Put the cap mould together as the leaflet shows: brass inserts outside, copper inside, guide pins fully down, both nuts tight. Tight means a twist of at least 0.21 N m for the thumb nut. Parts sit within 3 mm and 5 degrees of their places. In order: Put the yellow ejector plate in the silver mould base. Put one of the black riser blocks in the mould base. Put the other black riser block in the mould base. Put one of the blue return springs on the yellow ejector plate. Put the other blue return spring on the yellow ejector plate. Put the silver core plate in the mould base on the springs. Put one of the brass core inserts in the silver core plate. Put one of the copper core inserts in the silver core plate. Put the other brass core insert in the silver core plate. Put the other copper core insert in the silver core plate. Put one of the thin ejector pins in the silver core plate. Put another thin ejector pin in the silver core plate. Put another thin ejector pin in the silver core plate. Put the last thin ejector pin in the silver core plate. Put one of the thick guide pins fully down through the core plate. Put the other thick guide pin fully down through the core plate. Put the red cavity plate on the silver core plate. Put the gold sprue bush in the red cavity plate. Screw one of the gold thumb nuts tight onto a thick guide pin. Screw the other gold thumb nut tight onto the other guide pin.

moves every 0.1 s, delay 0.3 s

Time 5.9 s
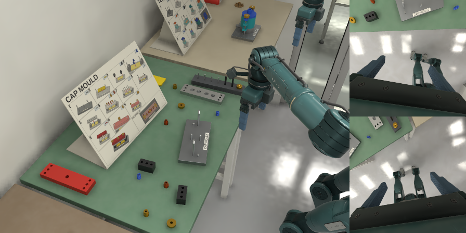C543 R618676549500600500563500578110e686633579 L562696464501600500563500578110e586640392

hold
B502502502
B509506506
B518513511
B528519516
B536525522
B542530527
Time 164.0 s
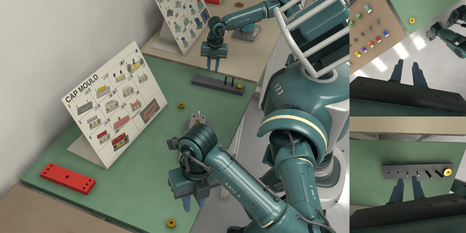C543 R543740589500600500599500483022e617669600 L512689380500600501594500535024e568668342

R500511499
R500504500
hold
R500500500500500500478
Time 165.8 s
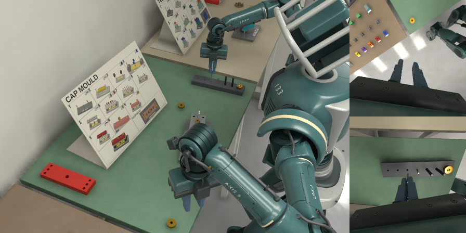C543 R542738586500600500599500483004e616668600 L512689380500600501594500535024e568668342

R487484446
R487485446e466483486
R487484445e463483482
R487484445e464483480
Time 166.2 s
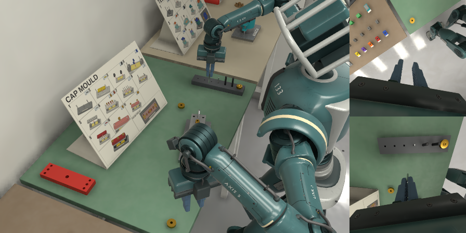C543 R538730566500600501599500483004e607663598 L512689380500600501594500535024e568668342

R487484446e464485477
R487484446e464485474
R487485446e465486471
R487489445e465488467
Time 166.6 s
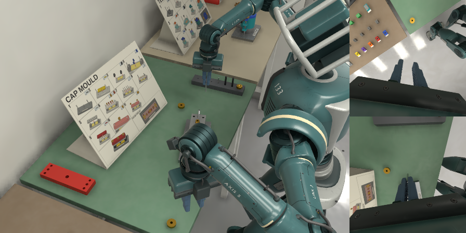C543 R532724543500600501599500483004e592656591 L512689380500600501594500535024e568668342

R486495445e465492465
R487506448e465499464
R489517454e469505467
R493526468
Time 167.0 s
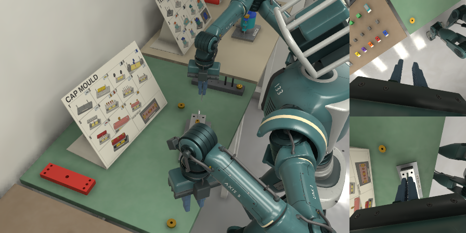C543 R527718520500600500599500484004e577650579 L512689380500600501594500535024e568668343

R496527482
R498518493
hold
hold
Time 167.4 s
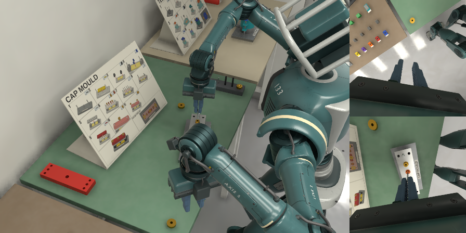C543 R523726503500600500599500484004e564651565 L512689379500600501594500535024e568668342

hold
hold
R500504501
R500508501
R500509500
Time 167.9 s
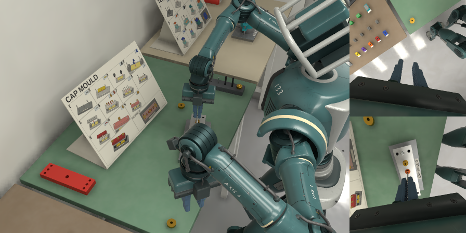C543 R522729502500600500599500483004e562654564 L512689380500600501594500535024e568668342

R500507500
R500504500
hold
hold
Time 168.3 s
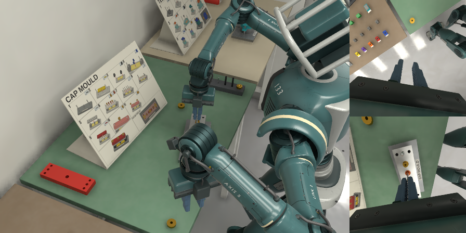C543 R522732502500600500599500484004e561655564 L512689380500600501594500535024e568668342

R500508500
R500516500
R500518500
R500515500
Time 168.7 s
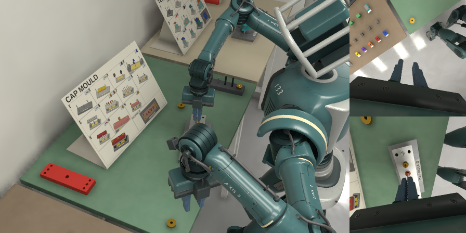C543 R522733502500600500599500484004e561655564 L512689380500600501594500535024e568668342

R500511500
R500508500
R500505500
hold
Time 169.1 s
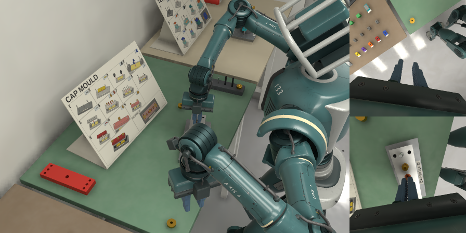C543 R522740502500600500599500483004e559659563 L512689380500600501594500535024e568668342

R500500500
hold
R500499500500500500510
hold
R500500500
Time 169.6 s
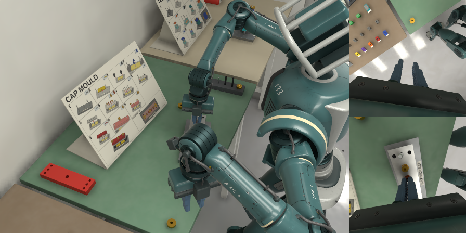C543 R522741502500600500599500483004e559660563 L512689380500600501594500535024e568668342

hold
hold
hold
hold
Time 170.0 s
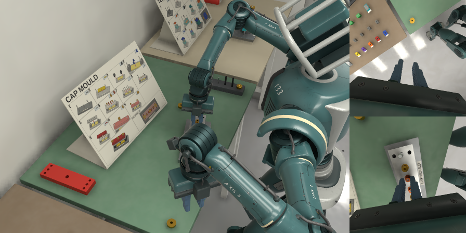C543 R522741502500600500599500483014e559660563 L512689380500600501594500535024e568668342

R502491505500499500508
R504481512500497500500
R508477526500493500500e520486522
R513480538500490500500e528488530
R516487547500489500500e534494536
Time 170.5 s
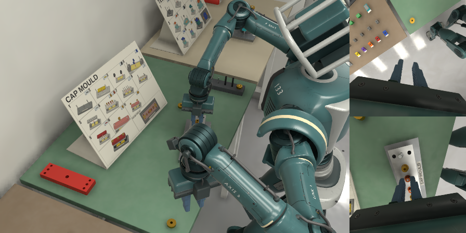C543 R522740503500600500599500484018e560659564 L512689379500600501594500535024e568668342

R517495549500489500500e536501536
R515501544500488500500e532504530
R513504539500488499500
R514506542501487499500
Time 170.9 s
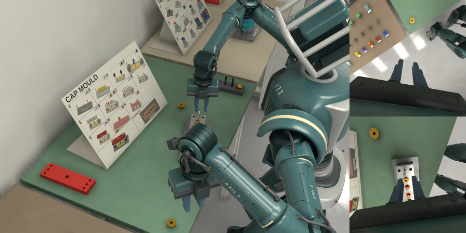C543 R527732517499600500600501496022e571655575 L512689380500600501594500535024e568668342

R517507549501486500500
R518507553500485500500
R518507554500485500500
R518508553501486499500e543510517
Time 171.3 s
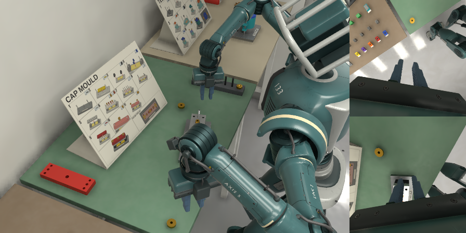C543 R533733535500600500599500514022e584658587 L512689379500600501594499535024e568667342

R518507554501486500500e542510513
R518507554501485500500e542511511
R518507554500485500500e539512508
R517507550500486500500 L500500500
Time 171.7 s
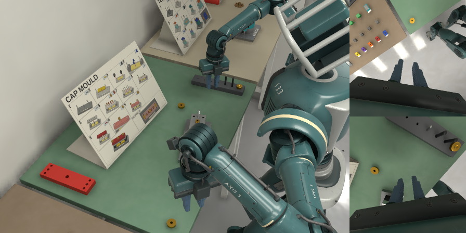C543 R541736557500600500594500534022e603663597 L512689380500600501594500535024e568668342

R514506542501489500500
R509504526501493500500
hold
hold
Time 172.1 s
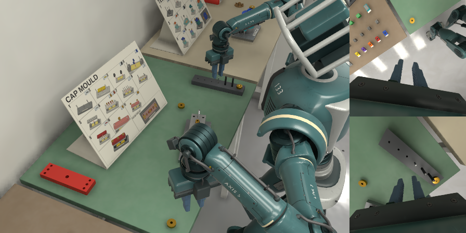C543 R548739579500600500585501553022e620668600 L512689380500600501594500535024e568668342

hold
hold
R500509500
R500518500
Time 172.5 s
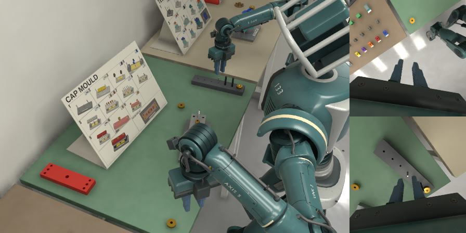C543 R551740586499600500582500558022e624670600 L512689379500600501594500535024e568668342

R500521500
R499518500
R500511500
R500504500
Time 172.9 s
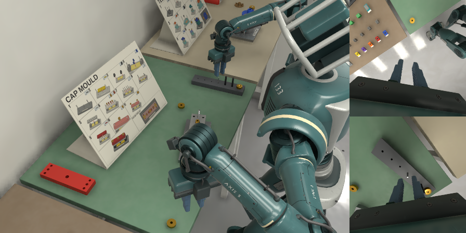C543 R551743586500600500582500558022e623671601 L512689379500600501594500535024e568668342

hold
R500500500500500500478
R500500500
hold
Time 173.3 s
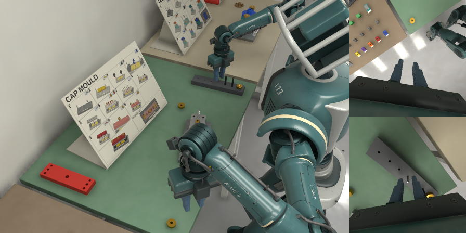C543 R551748586500600500582500558022e622672601 L512689380500600501594500535024e568668342

hold
hold
hold
hold
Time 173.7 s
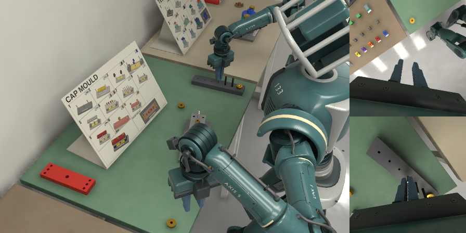C543 R551748586500600500582500558005e622672601 L512689380500600501594500535024e568668342

hold
R500487499
R499475496
R495470487500501500500e496487498
R491473477500502499500
R487478464500504499500
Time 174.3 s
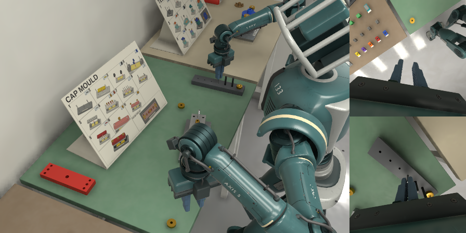C543 R551745586500600501582500558004e622671601 L512689380500600501594500535024e568668342

R484482454500505500500
R482485449500505500500
R482485448499505500500
R482485449499505500500e461482486
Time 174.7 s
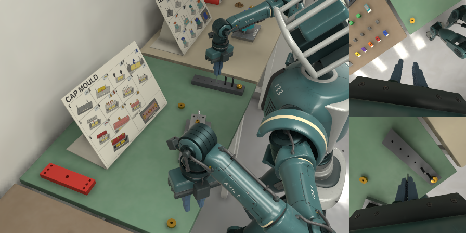C543 R546735574500600501584499554004e618666600 L512689380500600501594500535024e568668343

R482484448499505500500e460480482
R482484448500505500500
R482485448500505500500
R481485449500505500500
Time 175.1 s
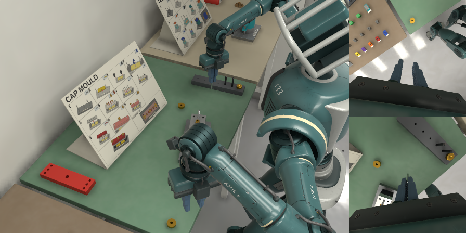C543 R539728553500600501588499548004e602660596 L512689380500600501594500535024e568668342

R481485449499505501500e463485470
R482488451499505501500
R484493454500504500500
R487505461500503500500
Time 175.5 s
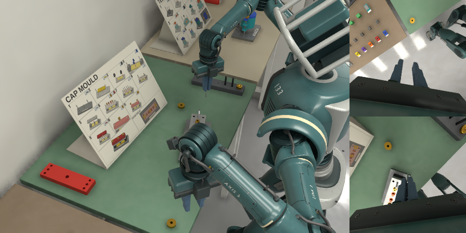C543 R531722531501600501591499541004e585653586 L512689380500600501594500535024e568668342

R490516470500503500500
R493523483
R497524492
R499516498499500501500
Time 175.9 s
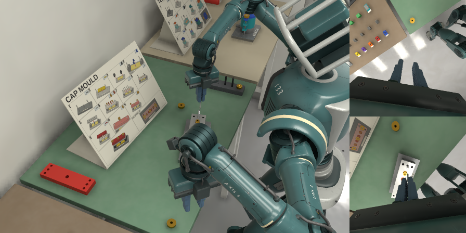C543 R525721513500600501593499536004e571650573 L512689379500600501594500535024e568668342

hold
hold
hold
R500504500
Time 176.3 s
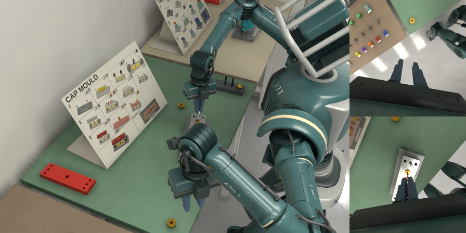C543 R523729510500600500594500535004e565654569 L512689380500600501594500535024e568668342

R500508500e498501498
R500509500e498501498
R500507500
hold
hold
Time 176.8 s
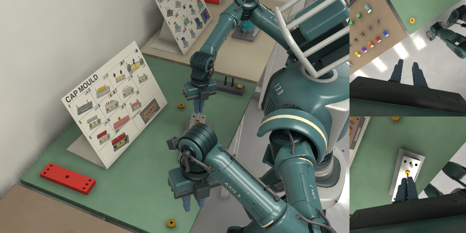C543 R523731510500600500594500535004e565654569 L512689380500600501594500535024e568668342

hold
R500508500
R500516500
R500518500
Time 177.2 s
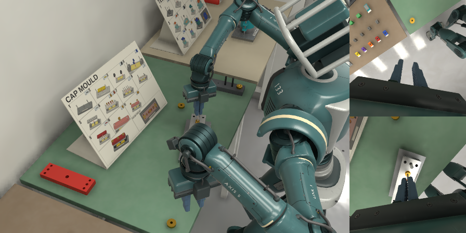C543 R523732510500600500594500535004e565655569 L512689380500600501594500535024e568668342

R500515501
R500511500
R500509500
hold
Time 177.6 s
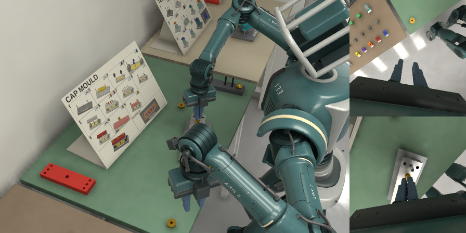C543 R523738510500600500594500535004e564657569 L512689380500600501594500535024e568668342

hold
hold
R500500500500500500510
hold
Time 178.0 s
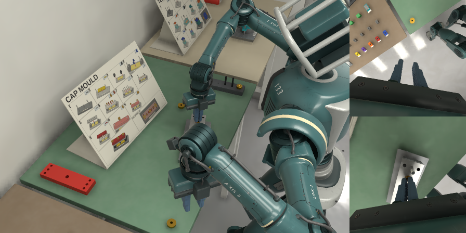C543 R523741510500600500594500535004e563659569 L512689380500600501594500535024e568668342

hold
hold
hold
hold
R501488501500500500510
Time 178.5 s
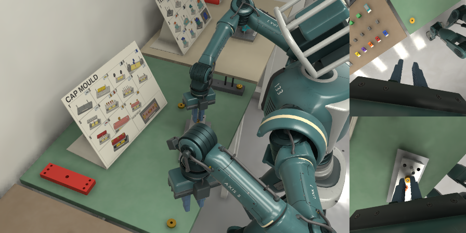C543 R523741510500600500594500535014e563659569 L512689380500600501594500535024e568668343

R502476504
R505475510500499500500
R508482518500498500500
R513491529500497500500e523493522
R518497539500497500500e531496529
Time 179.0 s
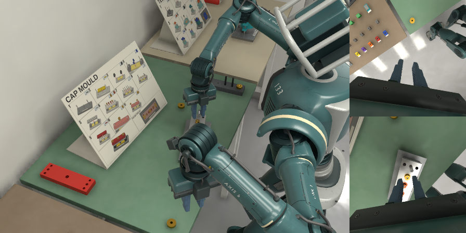C543 R524735511500600500594500535024e564657570 L512689379500600501594500535024e568668342

R522501546500496499500
R523503548500495499500
R523504549500494500500
R524504548501494500500
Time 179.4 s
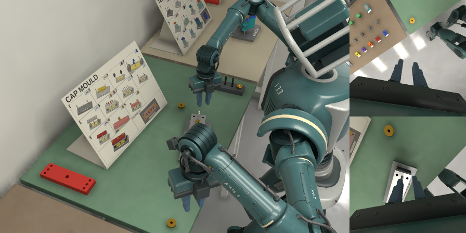C543 R530732524499600500592501539024e574654579 L512689379500600501594499535024e568667342

R524504548501495500500e546507522
R523504548500495499500
R523505549500495499500
R523505549501495499500
